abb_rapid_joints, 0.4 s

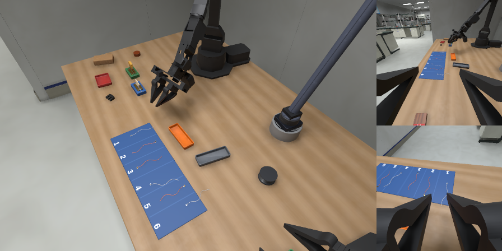R joints 46 -2 130 -75 17 -90, 398 -202 109, 69 30 -66, 39 -92 -1, 24. L joints -11 -17 140 79 77 52, 335 327 214, 28 -92 -28, -96 -26 -11, 66. Camera 516 382 639, -25 -62 -74, -93 38 -1
T_ROB_R: MoveAbsJ [46.2,-1.7,130.3,-75.0,17.4,-89.9], vmax, fine, tool0;
T_ROB_R: g_MoveTo 24.3;
T_ROB_L: MoveAbsJ [-11.4,-16.9,139.7,79.4,76.7,52.5], vmax, fine, tool0;
T_ROB_L: g_MoveTo 66.0;

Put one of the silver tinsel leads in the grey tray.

T_ROB_R: MoveAbsJ [43.8,12.8,121.3,-81.1,22.7,-75.4], vmax, fine, tool0;
